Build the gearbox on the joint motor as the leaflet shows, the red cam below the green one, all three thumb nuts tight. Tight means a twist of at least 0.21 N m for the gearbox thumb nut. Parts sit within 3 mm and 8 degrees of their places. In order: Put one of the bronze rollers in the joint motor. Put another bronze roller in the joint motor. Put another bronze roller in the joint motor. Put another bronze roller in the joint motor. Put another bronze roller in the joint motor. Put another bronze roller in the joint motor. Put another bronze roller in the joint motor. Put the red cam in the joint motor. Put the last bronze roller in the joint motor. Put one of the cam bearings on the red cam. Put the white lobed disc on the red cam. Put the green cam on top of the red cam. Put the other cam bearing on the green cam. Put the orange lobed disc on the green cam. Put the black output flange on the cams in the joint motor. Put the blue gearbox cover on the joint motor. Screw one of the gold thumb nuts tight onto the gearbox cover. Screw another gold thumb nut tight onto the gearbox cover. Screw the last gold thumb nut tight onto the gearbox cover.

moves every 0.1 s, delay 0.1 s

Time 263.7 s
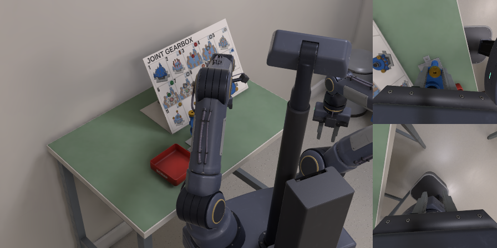C541 R615788564500600500595500470036e644707495 L528793595500600500540500408033e518703524

L499500499500440500500e522503498
L499500498500440500500
L500499499500440500500
L499499499500439500500e524506499
L499500499500440500500
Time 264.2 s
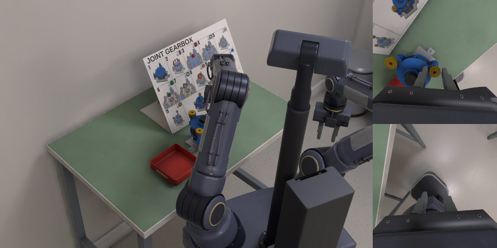C541 R615788564499600500595500470036e644707495 L528793595500600500600500496033e529704523

L500500499500439500500
L499500499500438500500e523510499
L499499499500439500500
L499499498500439500500
L499499499500440500500e523513501
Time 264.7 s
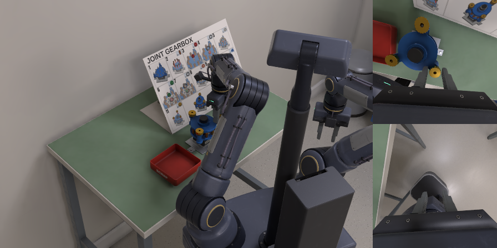C541 R615788564499600500595500470036e644707495 L528793595500600500547500588033e541709522

L500500499500438500500
L500500499500438500500
L499500499500441500500
L499500499500450500500e517515502
L499499499500462500467
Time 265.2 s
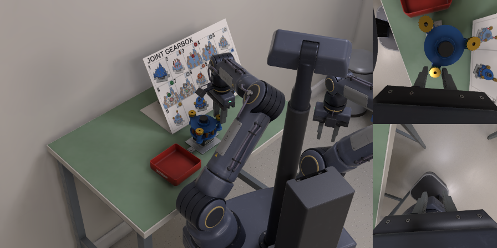C541 R615788564499600500595500470036e644707495 L528793595500600500442501581033e552716523

L499499499500478500500
hold
hold
hold
hold
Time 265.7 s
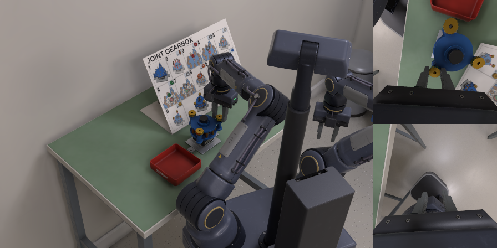C541 R615788564499600500595500470036e644707495 L528793595500600500417501555026e555719524

hold
hold
L500500499500518500500
L500500499500537500500
L500500499500550500500e486487498
L500500499501557500500
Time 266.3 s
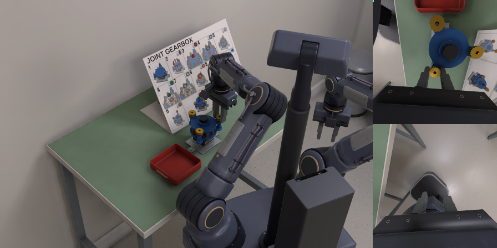C541 R615788564499600500595500470036e644707495 L528793595500600499441500581025e553717524

L500500499501560499500
L500500499500562499500e480487498
L500500499500561499500
L500500499500560499500
L500500498500560499500
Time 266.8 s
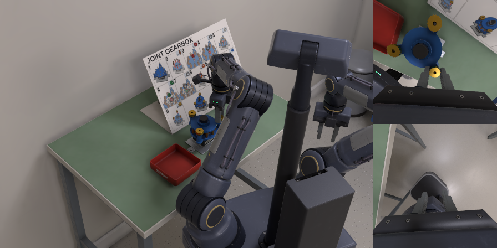C541 R615788564499600500595500470036e644707495 L528793595500600500546500589025e543710523

L500500498500560499500e478491501
L500500498500562499500
L500500498500561499500
L500500498500560499500
L500500498500561499500e479496503
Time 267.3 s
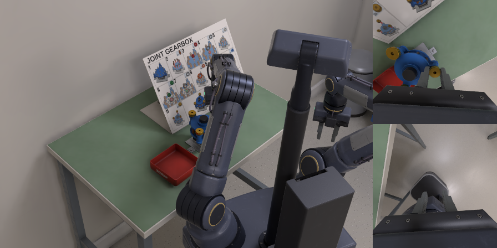C541 R615788564499600500595501470036e644707495 L528793596500600500600500498025e531705523

L500500498499561500500
L499500498499560500500
L499500498500560499500
L499500498500561499500
L499500498499561500500e482500504
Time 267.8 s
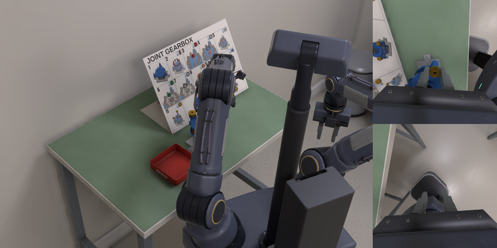C541 R615788564499600500595501470036e644707495 L528793595500600500542500409025e519703524

L499500498500561500500
L499500498500560500500
L499500499499561500500
L499500499499561500500e484503505
L499500499500559500500
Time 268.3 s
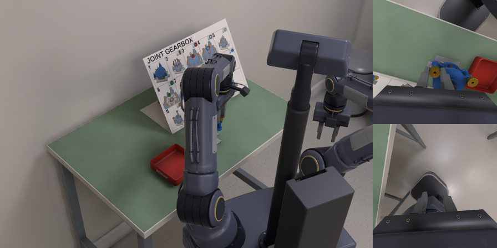C541 R615788564499600500595500470036e644707495 L528793595500600500436500423025e508703526

L499500499500550500500
L499500499500539500510
L500500499500522500508
hold
hold
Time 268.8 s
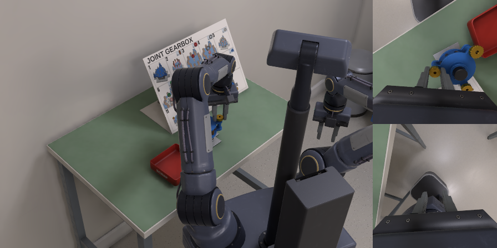C541 R615788564499600500595500470036e644707495 L528793595500600500402500482025e502705527

hold
hold
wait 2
L499499499500482500500
L499499499500463500500e512497497
L500499499500450500500
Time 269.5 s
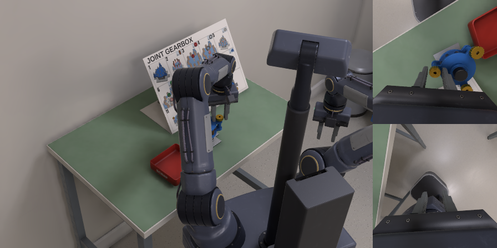C541 R615788564499600500595500470036e644707495 L528793595500600500404500472033e503705528

L500499499500444500500
L499499499500441500500e518498495
L499499499500439500500
L500499499500439500500
L500500499500439500500
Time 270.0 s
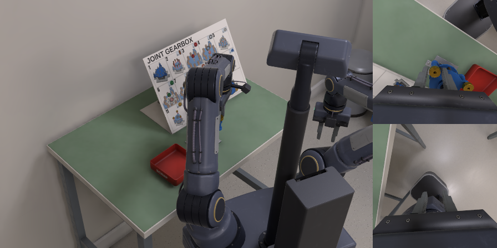C541 R615788564500600500595500470036e644707495 L528793595500600500474500404033e512703525

L500500498500440500500e522500496
L499500498500439500500
L499499499500439501500
L499499499499439500500
L500499499500440500500e523504498
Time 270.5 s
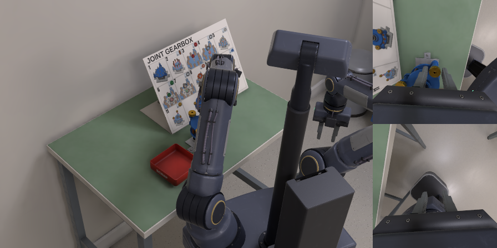C541 R615788564499600500595500470036e644707495 L528793595500600500575500434033e522703524

L499499499500439500500
L500500499500440500500
L499500499500438500500e524507499
L499500498500439500500
L499499498500439500500
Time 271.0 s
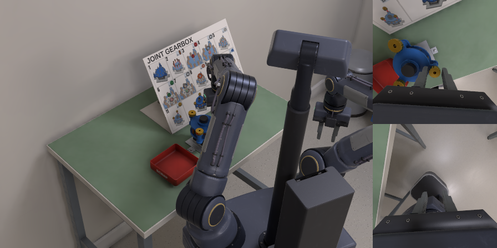C541 R615788564499600500595500470036e644707495 L528793595500600500592500539033e534706523

L499499499500439500500
L500500499500440500500e524513501
L500500499500439500500
L499500499500439500500
L499499499500440500500e521515502
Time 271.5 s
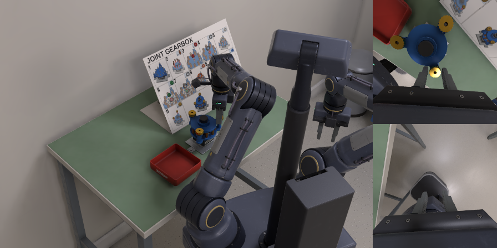C541 R615788564499600500595500470036e644707495 L528793595500600500505500600033e546712523

L499499499500442500500
L500500499500449500500
L499500499500461500467
L499500499500478500500
L499499499500492500500
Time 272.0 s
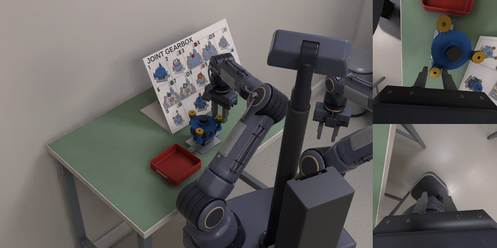C541 R615788564499600500595500470036e644707495 L528793595500600500421500562033e555718524

L499499499
hold
hold
hold
hold
L500500499500518500500e497498500
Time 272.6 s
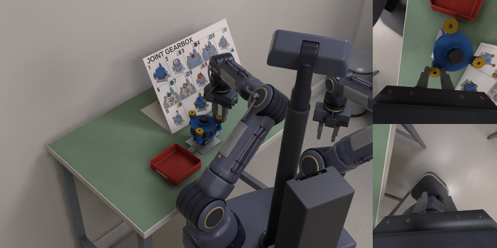C541 R615788564499600500595500470036e644707495 L528793595500600500417500556025e555719524

L500500499500537500500
L500500499500551500500
L500500499500558500500e482486498
L500500499500560500500
L500500499500561499500
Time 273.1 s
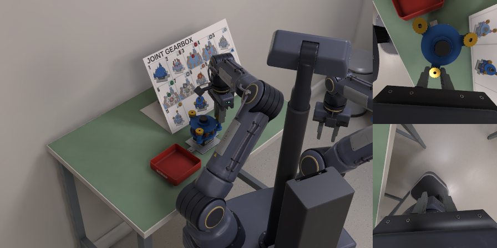C541 R615788564499600500595500470036e644707495 L528793595500600500471500596025e549714523

L500500499500560499500e479487500
L500500499500560499500
L500500499500562499500
L500500498500560499500e478491501
L500500498500560499500
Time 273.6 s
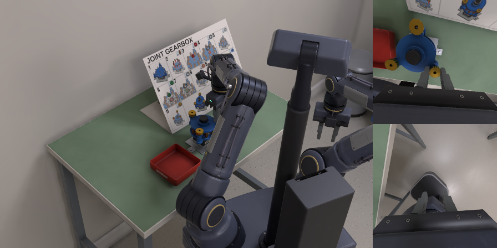C541 R615788564499600500595501470036e644707495 L528793595500600500573500568025e538707523

L500500498500560499500
L500500498500560499500
L499500498499561499500e479496503
L499500498499560500500
L499500498500560500500
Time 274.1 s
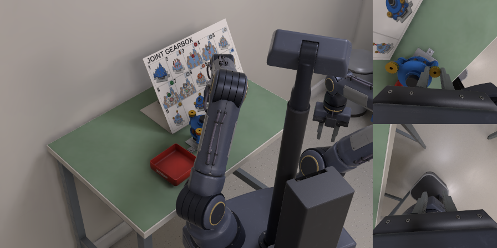C541 R615788564499600500595500470036e644707495 L528793596500600500593500464025e526704523

L499500498500560499500
L499500498500561500500
L499500498500562500500e481501504
L499500499500560500500
L499500499500560499500
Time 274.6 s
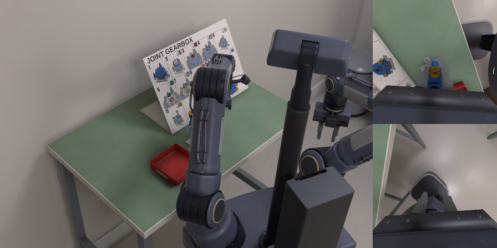C541 R615788564499600500595500470036e644707495 L528793595500600500509500400025e515703525

L499500499500560499500e483502505
L499500499500561500500
L499500499500559500500
L499500499500551500500
L499500499500539500510
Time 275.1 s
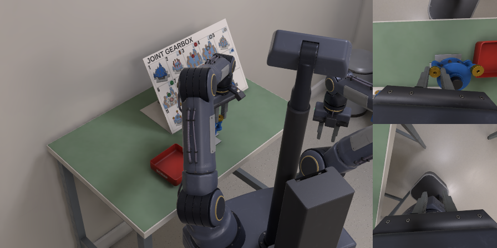C541 R615788564499600500595501470036e644707495 L528793595500600500415500447025e505704527

L499500499500523500508
hold
hold
hold
hold
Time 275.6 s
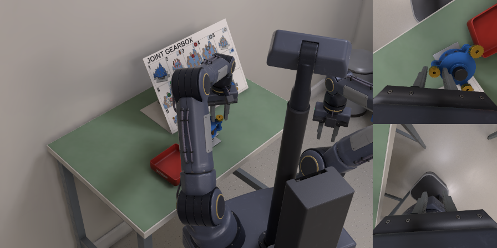C541 R615788564499600500595500470036e644707495 L528793595500600500402500482033e502705528

hold
hold
L500499499500482500500
L500499499500464500500e513497497
L500499499500452500500
L500499499500447500500
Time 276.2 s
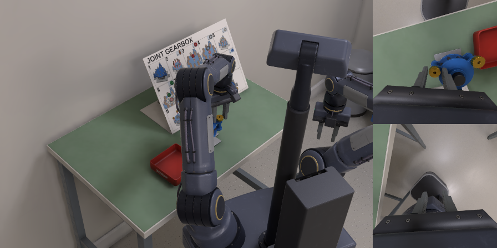C541 R615788564499600500595500470036e644707495 L528793595500600500414500449033e504704527

L500499499500444500500
L500499499500444500500
L499499499500445500500e519498496
L499500499500445500500
L500500498500445500500
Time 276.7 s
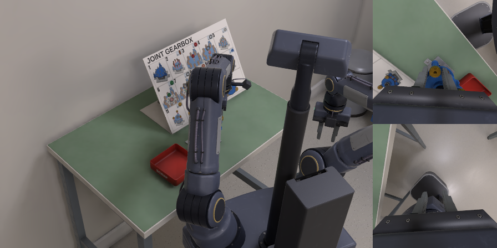C541 R615788564499600500595500470036e644707495 L528793596500600500498500400033e513703525

L500500498500444500500
L499499499500444500500e521502497
L499499499499444500500
L500499499499443500500
L500499499500445501500
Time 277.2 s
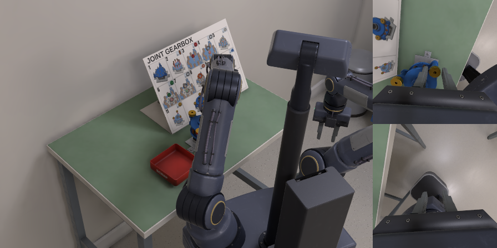C541 R615788564499600500595500470036e644707495 L528793595501600500585499447033e523704524

L499500499500444501500
L499500499500445500500e522505498
L499500499500443500500
L500499499500444500500
L499499499500445500500
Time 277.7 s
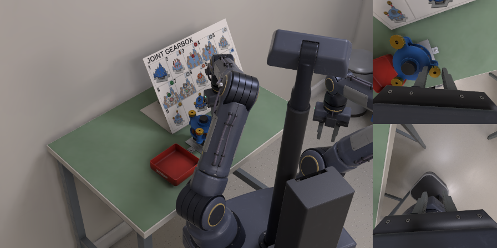C541 R615788564499600500595500470036e644707495 L528793595500600500589500545033e534706523

L499499499500444500500e523510499
L499500498500445500500
L500500499500444500500
L499500499500445500500
L499499499500445500500e521514501
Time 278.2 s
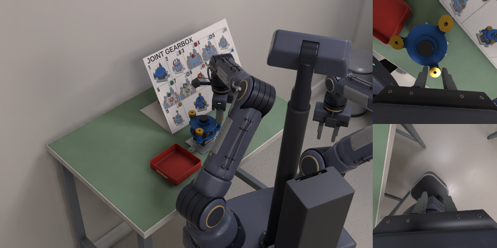C541 R615788564499600500595500470036e644707495 L528793595500600500507500600033e545711523

L499499499500444500500
L500500499500445501500
L499500499500453500500
L500499499500463500467
L499499499500479500500
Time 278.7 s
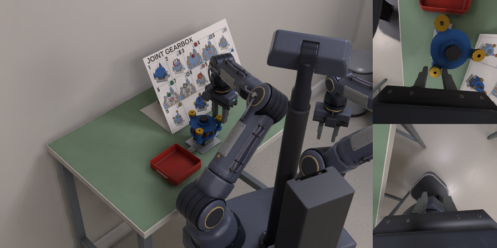C541 R615788564499600500595500470036e644707495 L528793595500600500424500565033e554718524

L499500499500492500500
hold
hold
hold
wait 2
L499500499500518500500e498498500
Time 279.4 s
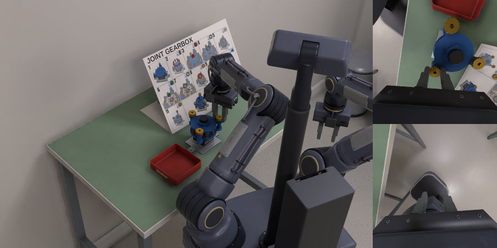C541 R615788564499600500595500470036e644707495 L528793595500600500416500554025e555719524

L499500499500537500500
L499500499500549500500
L499500499500554500500
L499500499500556500500e482487498
L499500499500555499500
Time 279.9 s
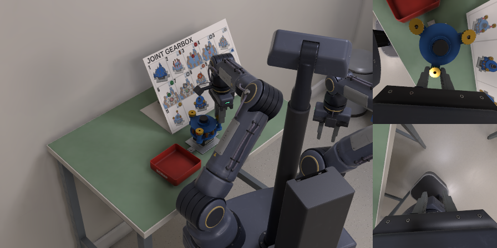C541 R615788564499600500595500470036e644707495 L528793595500600500475500597025e550714523

L499500499500556499500
L499500499500556499500e481489500
L499500499500556499500
L500500499500555499500
L500500499500555499500
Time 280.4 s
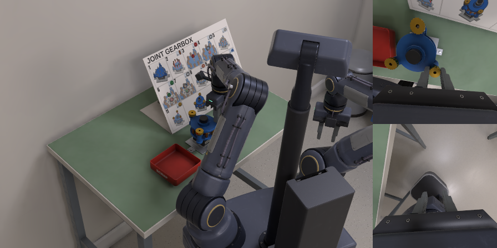C541 R615788564499600500595501470036e644707495 L528793595500600500571500571025e540708523

L500500499500555499500e480494501
L500500499500557499500
L500500499500556499500
L500500499500555499500
L500500499500556499500e481496503
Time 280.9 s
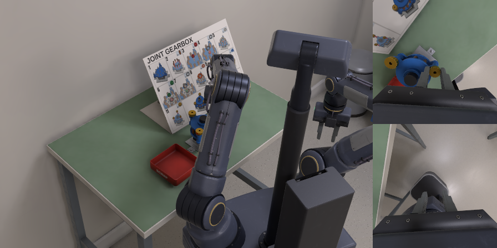C541 R615788564499600500595500470036e644707495 L528793595500600500597500477025e528705523

L500500499500557499500
L500500499500557499500
L500500499500557499500
L500500499500556499500e483500503
L500500499500555499500
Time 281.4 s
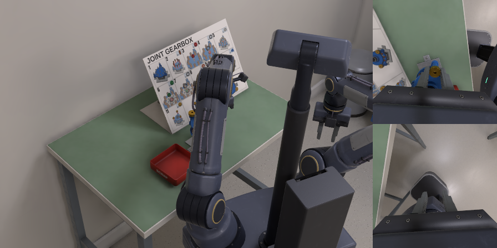C541 R615788564499600500595500470036e644707495 L528793595500600500530500404025e517703524

L500500499500556500500
L500500499500555500500
L500500499500556499500
L500500499500556499500e484503504
L500500499500555500500
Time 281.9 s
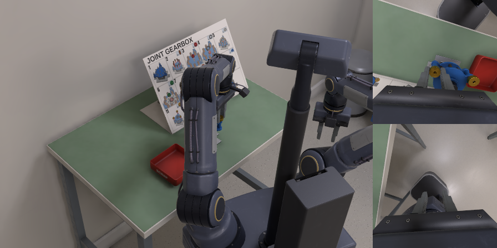C541 R615788564499600500595500470036e644707495 L528793595500600500434500425025e508704526

L500500499500548500500
L500500498500538500510
L500500498500522500508
hold
hold
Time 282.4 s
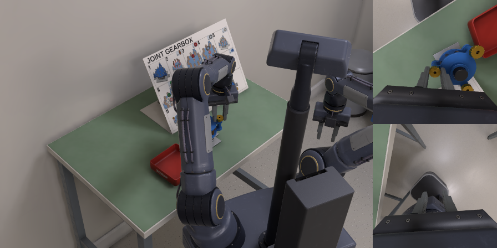C541 R615788564499600500595500470036e644707495 L528793595500600500402500482025e502705527

hold
hold
hold
hold
L499499500500482500500
L499499500500463500500
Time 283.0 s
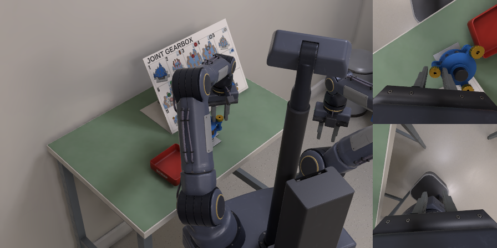C541 R615788564499600500595500470036e644707495 L528793595500600500402500479033e502705528

L500499499500451500500e516496497
L500499499500447500500
L500499499500444500500
L499500499500443500500
L499499499500443500500e519499495
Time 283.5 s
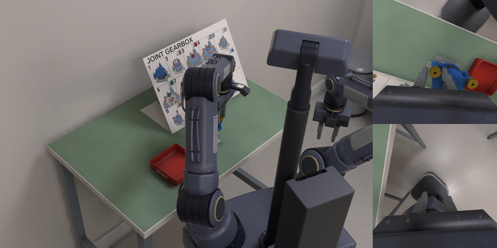C541 R615788564499600500595500470036e644707495 L528793596500600500459500409033e509704526

L499499498500445500500
L500499498500444500500
L500500499500444500500
L500500499500443500500e522501498
L499499499500444500500
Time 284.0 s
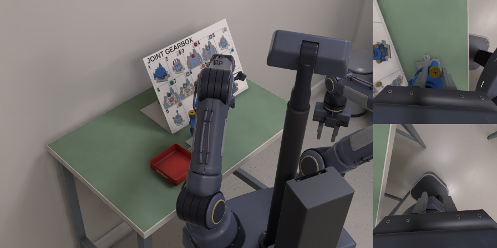C541 R615788564499600500595500470036e644707495 L528794595500600500557500418033e518703524

L499499499500444500500
L499500499499444500500
L500500499499443500500e523506498
L500499499500444500500
L500499499500445501500
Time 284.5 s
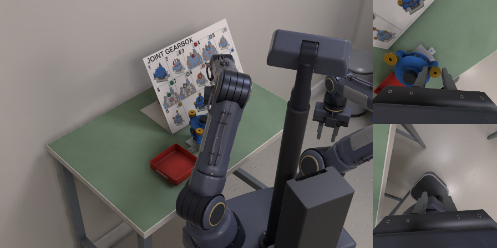C541 R615788564500600500595500470036e644707495 L528794595500600500600500506033e529705523

L499499499500444501500
L499500499500444500500e522509499
L499500499500445500500
L499500499500444500500
L499499499500445500500
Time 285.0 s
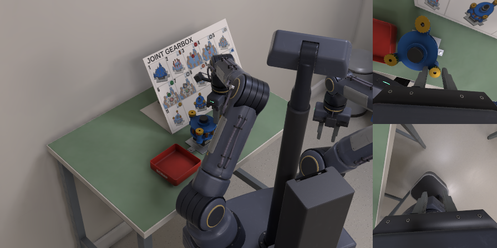C541 R615788564499600500595500470036e644707495 L528793596500600499547500588033e541709523

L499499498500451500500e519510500
L500499499500462500467
L500500499500478500500
hold
hold
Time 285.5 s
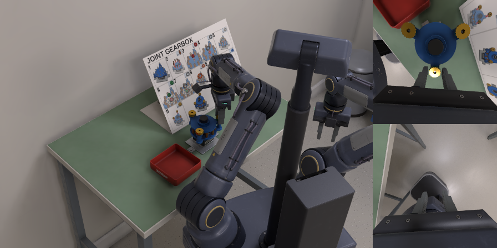C541 R615788564499600500595500470036e644707495 L528793595500600499481501598033e548713523

hold
hold
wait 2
L499499499500518500500
L499499499500537500500
L499499499501548500500e484491499
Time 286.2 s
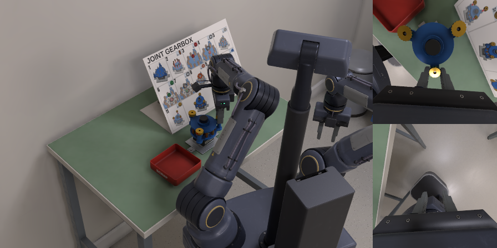C541 R615788564499600500595500470036e644707495 L528793595500600499499501600025e547713523

L499500499501553500500
L499500499500556499500
L499500499500556499500
L499500499500556499500e481492501
L499500499500557499500
